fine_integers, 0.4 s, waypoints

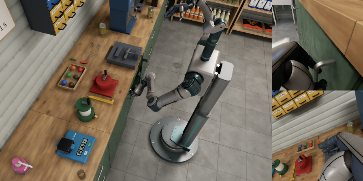R 350 -168 896, 11 88 -46, 97 -20 -15, 93, tips 15 -10 122, 21 103 119, 4 105 123, -13 105 119, -28 102 98. L 513 122 271, 64 8 -76, 12 -99 -1, 2, tips 15 -32 122, 16 -62 122, 6 -36 87, -8 -31 78, -18 -32 70. Camera 135 1165 1804, 18 -57 -80, -92 -38 7
35000,-16790,89553,-17621,-13012,-9129,9310,1486,-979,12202,2127,10342,11905,395,10509,12290,-1254,10540,11945,-2836,10151,9842,51316,12160,27136,-29004,-1673,-10583,187,1494,-3247,12161,1575,-6246,12218,608,-3623,8668,-825,-3111,7813,-1806,-3190,7027

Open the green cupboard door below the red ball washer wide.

35011,-16776,89582,-17623,-13009,-9130,9310,1481,-970,12204,2128,10337,11907,393,10506,12291,-1256,10535,11947,-2837,10149,9843,51321,12152,27137,-29005,-1671,-10583,414,1500,-3189,12163,1504,-6441,12236,611,-3630,8655,-825,-3099,7770,-1776,-3216,7087
